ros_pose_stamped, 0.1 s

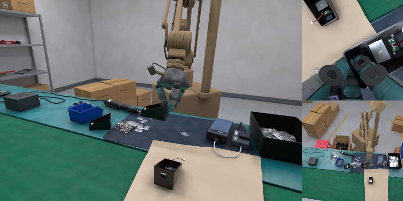R 394 512 145, 28 32 -91, -18 -91 -38, 0, tips 0 -9 119, 10 6 120, -7 4 118. Camera 656 980 342, -37 -87 -32, -92 38 2
pose: {position: {x: 0.3937, y: 0.5121, z: 0.1450}, orientation: {x: -0.969, y: 0.115, z: -0.124, w: 0.179}}
gripper: {position: 0.0000}
thumb: {thumb_x: 0.0000, thumb_y: -0.0090, thumb_z: 0.1189}
index: {index_x: 0.0097, index_y: 0.0056, index_z: 0.1200}
middle: {middle_x: -0.0068, middle_y: 0.0039, middle_z: 0.1182}

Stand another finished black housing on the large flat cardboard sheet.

pose: {position: {x: 0.3755, y: 0.5591, z: 0.1405}, orientation: {x: -0.971, y: 0.090, z: -0.118, w: 0.188}}
thumb: {thumb_x: 0.0000, thumb_y: 0.0057, thumb_z: 0.1081}
index: {index_x: -0.0060, index_y: -0.0032, index_z: 0.1071}
middle: {middle_x: 0.0104, middle_y: -0.0062, middle_z: 0.1011}
